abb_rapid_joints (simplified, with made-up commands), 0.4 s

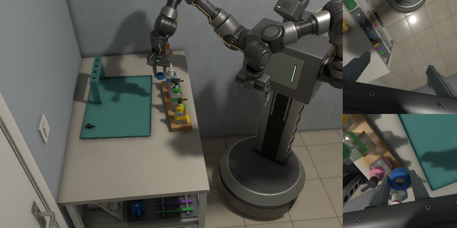R joints -14 134 2 118 -53 29 -68, 394 -492 171, 1 0 -100, 40 -92 1, 37. L joints 158 -5 -137 94 -27 64 -162, 458 23 333, 0 0 -100, 0 100 0, 110. Torso joints 675. Base. Camera 1453 423 1289, -55 -44 -71, -60 80 -4
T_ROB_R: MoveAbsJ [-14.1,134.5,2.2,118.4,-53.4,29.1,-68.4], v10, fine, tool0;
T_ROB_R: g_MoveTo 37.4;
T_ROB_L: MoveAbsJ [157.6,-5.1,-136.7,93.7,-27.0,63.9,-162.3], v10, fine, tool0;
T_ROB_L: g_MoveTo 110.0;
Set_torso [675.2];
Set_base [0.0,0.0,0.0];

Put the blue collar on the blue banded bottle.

T_ROB_R: MoveAbsJ [6.7,134.0,-4.9,127.5,-62.8,35.3,-106.1], v300, fine, tool0;
T_ROB_R: g_MoveTo 32.8;
T_ROB_L: MoveAbsJ [157.5,-5.2,-136.9,93.6,-27.0,63.9,-162.4], v10, fine, tool0;
